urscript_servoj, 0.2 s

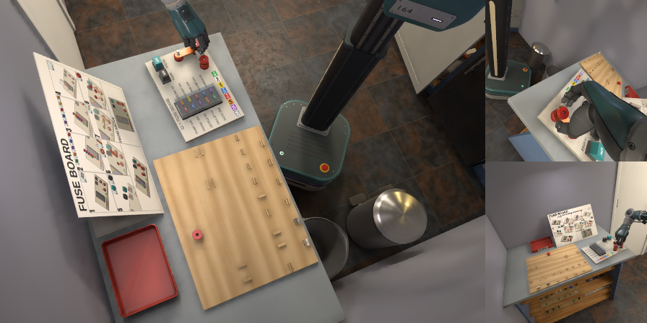R joints -48 42 52 83 98 -91 -106, 143 -528 64, 0 3 -100, 48 88 3, 39, tips 15 20 125, 24 74 126, 6 74 125, -10 41 66, -22 39 59. Torso joints 872. Base. Camera 796 -244 1045, -32 -2 -95, -31 95 8
servoj([-0.8406, 0.7264, 0.9127, 1.4537, 1.7018, -1.5958, -1.8494])
rq_move(152)
set_thumb([0.015, 0.020, 0.125])
set_index([0.024, 0.074, 0.126])
set_middle([0.006, 0.074, 0.125])
set_ring([-0.010, 0.041, 0.066])
set_little([-0.022, 0.039, 0.059])
set_torso([0.872])
set_base([0.000, 0.000, 0.0000])

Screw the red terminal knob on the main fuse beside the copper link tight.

servoj([-0.8319, 0.8954, 0.7610, 1.3863, 1.7011, -1.7264, -2.1942])
rq_move(153)
set_middle([0.006, 0.074, 0.126])
set_ring([-0.010, 0.041, 0.067])
set_little([-0.021, 0.039, 0.058])
set_torso([0.873])
set_base([0.000, 0.000, -0.0004])
